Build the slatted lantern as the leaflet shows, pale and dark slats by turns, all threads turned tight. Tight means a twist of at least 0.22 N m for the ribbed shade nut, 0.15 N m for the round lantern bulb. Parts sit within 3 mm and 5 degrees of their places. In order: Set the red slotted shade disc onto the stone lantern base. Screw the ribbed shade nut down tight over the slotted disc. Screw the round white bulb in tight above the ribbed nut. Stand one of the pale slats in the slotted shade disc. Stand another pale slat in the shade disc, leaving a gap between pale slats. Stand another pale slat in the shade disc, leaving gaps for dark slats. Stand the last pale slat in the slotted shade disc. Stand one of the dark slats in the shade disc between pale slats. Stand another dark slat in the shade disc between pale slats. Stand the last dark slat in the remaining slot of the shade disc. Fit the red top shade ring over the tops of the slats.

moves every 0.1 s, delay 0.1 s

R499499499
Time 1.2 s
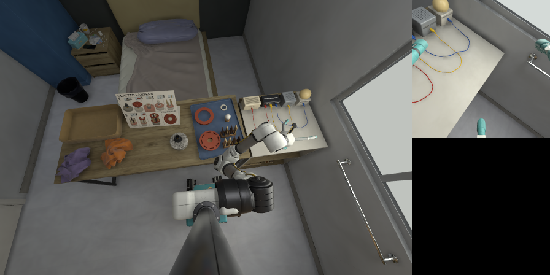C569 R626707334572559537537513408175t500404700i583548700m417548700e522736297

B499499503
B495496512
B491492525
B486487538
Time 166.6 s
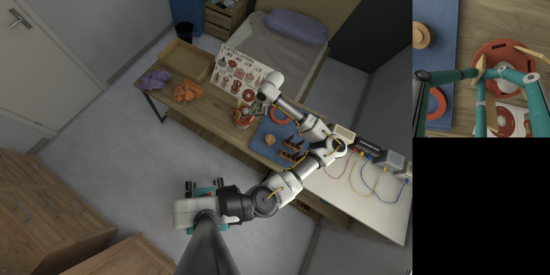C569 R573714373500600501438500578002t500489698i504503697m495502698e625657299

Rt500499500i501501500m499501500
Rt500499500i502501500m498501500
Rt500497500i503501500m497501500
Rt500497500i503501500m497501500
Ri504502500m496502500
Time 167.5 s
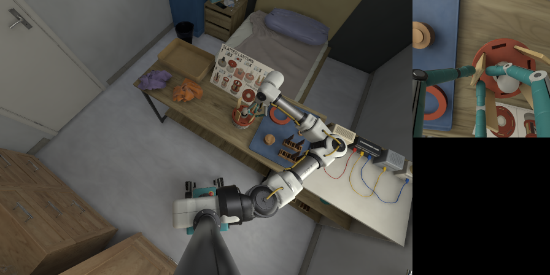C569 R573714373500600500438500578019t500483699i513508698m486507699e625657299

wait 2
R499493498
R499485498t500499500i501501500m499501500
R499470498501500500500
R501459498503499499500
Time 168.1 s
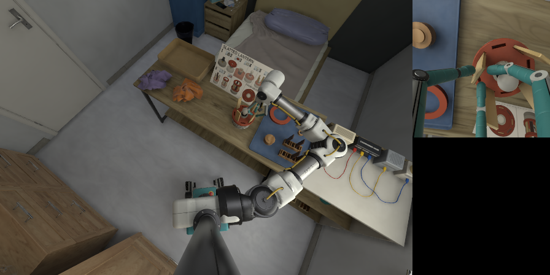C569 R573711373500600501438500578023t500482700i515509699m484509700e625656299

R511459495508498498500
R524469490514496496500
R534485485518495493500
R539497483520494491500
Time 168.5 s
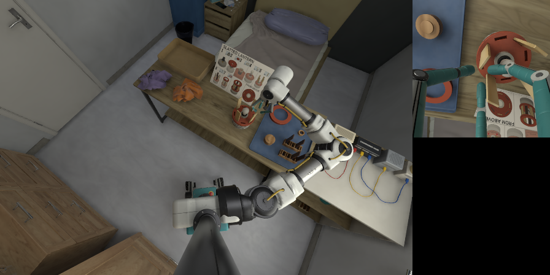C569 R580700372504599514435492576024t500482700i515509699m484509700e630653291

R539506482519494490500
R539510482518493489500
R544512478513493489500
R549514475507492489500
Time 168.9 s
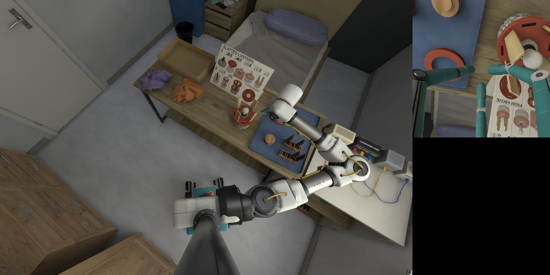C569 R594703368513593534428485568024t500482700i515509699m484509700e638654271

R554515473501492489500
R555516471497492490500
R554515470493492493500
R552513470489492497500e503496462
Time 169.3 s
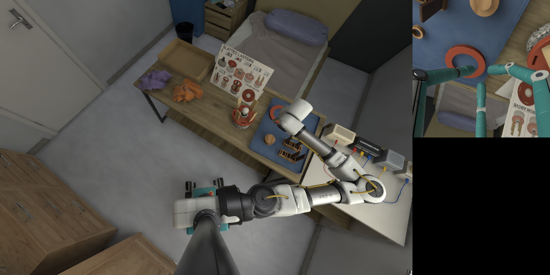C569 R612708359520591535421494561024t500482700i515509699m484509700e641651254

R547512473485493501500
R541511476482494505500
R535512478481494509500
R532513479481494511500
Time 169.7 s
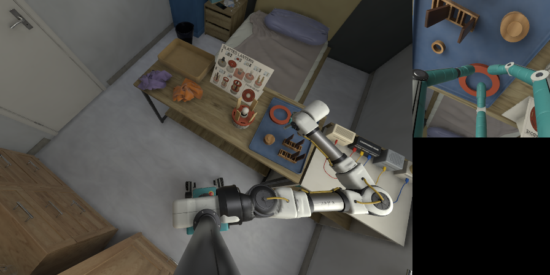C569 R626712351516596521417501556024t500482700i515509699m484509700e641651248

R528519480483494512500
R525524482485495511500
R516525487
R509520492495499504500
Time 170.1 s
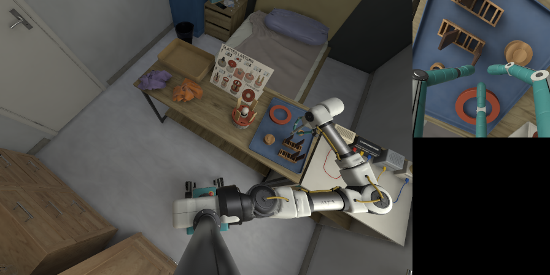C569 R634720344502600503413500550024t500482700i515509699m484509700e641651249

R502512496
hold
hold
hold
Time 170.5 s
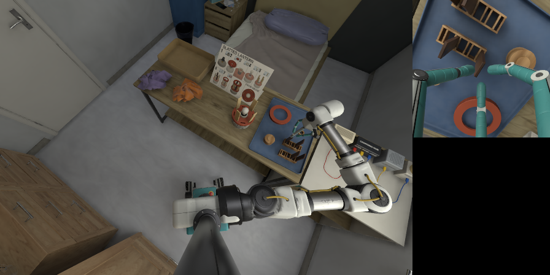C569 R635724343500600500413500549024t500482700i515509699m484509700e641651250

hold
R499503499m501499500
R499508500t500502500i499499500m502499500
R499515500t500505498i495497498m506496498
R499518500t500502500i499499500m501499500
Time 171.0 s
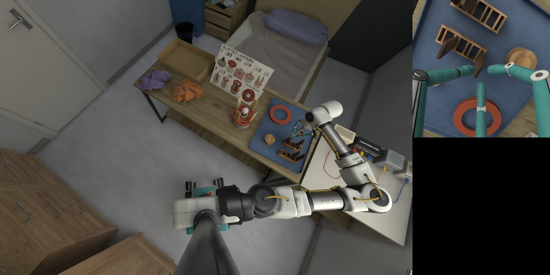C569 R635726343500600500413500549021t500483700i515509699m486509700e641651250

R499517499
R500514498i501501501
R499508498
R499503499
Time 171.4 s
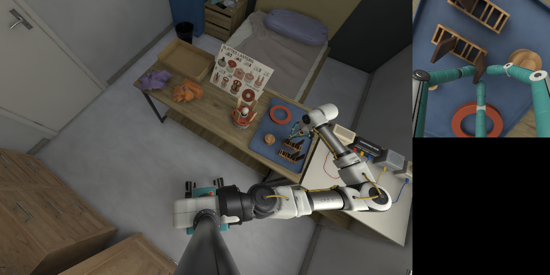C569 R636732343500600500413500549019t500484700i514508699m486508700e641651250

hold
Rt500503500i498499500m503499500
Rt500505500i496497500m505497500
Rt500505500
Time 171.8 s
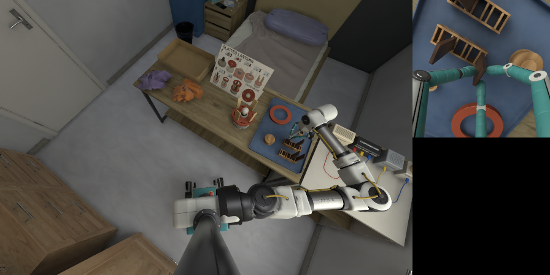C569 R635733343500600500413500549016t500486700i513508699m488507700e641651250

Rt500504500i496498500m503498500
Rt500506497i493496497m508495496
Rt500517493i481488491m520488490
Rt500522490i476484487m526484486
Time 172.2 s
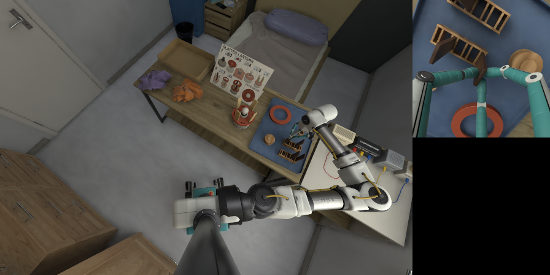C569 R635733343500600500413500549003t500491699i505505698m496505698e641651250

Rt500522491i480485489m520484489
Ri478485488m522485488
Ri477485488m523484488
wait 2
R499493499
R499485499t500520492i479486489m521485488
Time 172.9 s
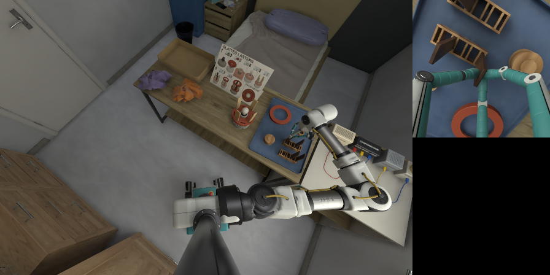C569 R635732343500600500413500549001t500491698i504505697m497505697e641651250

R499469499
R497455499501499499500
R493442502504498496500
R488436504507497493500
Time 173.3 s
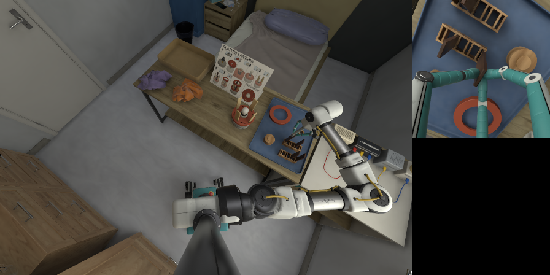C569 R635723343500600501413500549001t500491698i505505697m497505697e641651250

R480436509511496489500
R473439514514495488500e500501502
R465445519516495487500e500503507
R459451524517494488500
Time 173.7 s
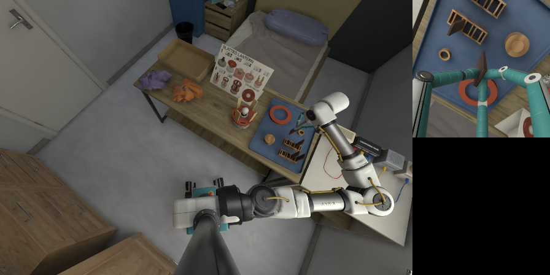C569 R628700349513598517411504544001t500491698i505505697m497505697e641650250

R453458527516494490500
R449464529515494493500
R446470530511494497500
R445474531507493500500
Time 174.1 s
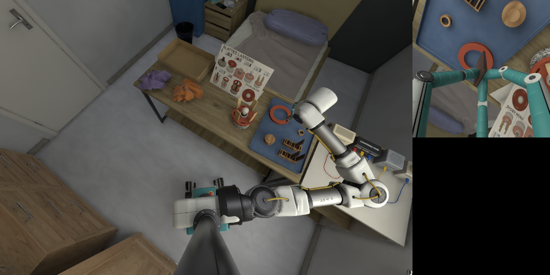C569 R613687359521592534408506539001t500491698i505505697m497505697e640651259

R444478532503493502500
R442482532502493503500m521485489
R440485531501494504500e485498552
R439488529501494504500
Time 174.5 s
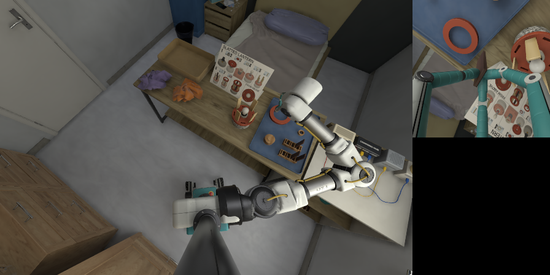C569 R597681369516591538406503533001t500491698i505505697m497505697e637651273

R439490528501494504500
R438494527499493504500
R437499527494493505500i480486489
R437504527488493505500
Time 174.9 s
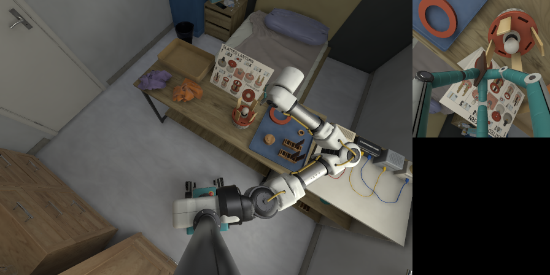C569 R574679380508592538403498525001t500491698i505505697m497505697e628651295

R439513526483494505500e458497558
R441523524480494504500e457491552
R450536520479494503500e460495543
R459546516480494502500e464497535
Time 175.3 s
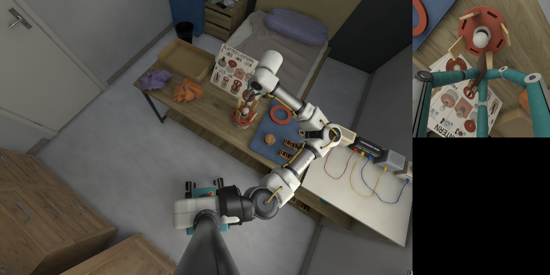C569 R554686386502599517402498519001t500491698i505505697m497505697e613648313

R472553511484495501500e474503524
R483554506488497501500e484508514
R492543503
R496530500
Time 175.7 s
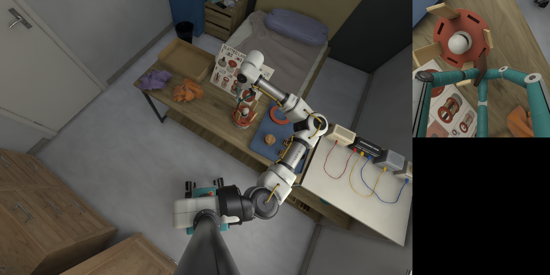C569 R547702389500600501401500515001t500491698i505505697m497505697e607649320

R498515499500500500500
R499506498
hold
hold
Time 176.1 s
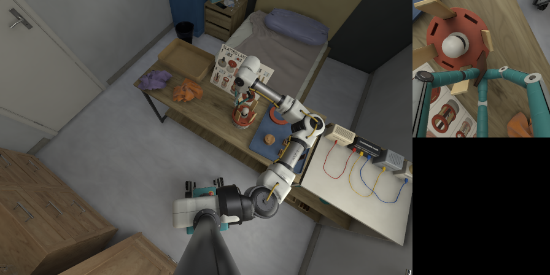C569 R547709389500600500401500514001t500491698i505505697m497505697e606652321

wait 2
R498500500
R498502500500502499500
R497504501500503498500
R497505501500503498500
